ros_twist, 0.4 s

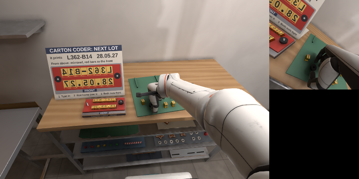R 500 20 16, -2 0 -100, 100 1 -2, 23, tips 23 35 155, 24 97 157, 9 62 105, -14 57 94, -30 55 85. Base. Camera 23 151 593, 73 -5 -68, -7 -100 0

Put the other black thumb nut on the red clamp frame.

twist: {linear: {x: 0.000, y: -0.001, z: -0.016}, angular: {x: 0.00, y: 0.00, z: 0.00}}
gripper: {position: 0.019}
thumb: {thumb_x: 0.002, thumb_y: 0.013, thumb_z: 0.000}
index: {index_x: 0.000, index_y: -0.008, index_z: 0.000}
middle: {middle_x: 0.000, middle_y: 0.000, middle_z: 0.000}
ring: {ring_x: 0.000, ring_y: 0.000, ring_z: 0.000}
little: {little_x: 0.000, little_y: 0.000, little_z: 0.000}
cmd_vel: {linear: {x: 0.000, y: 0.000}, angular: {z: 0.000}}
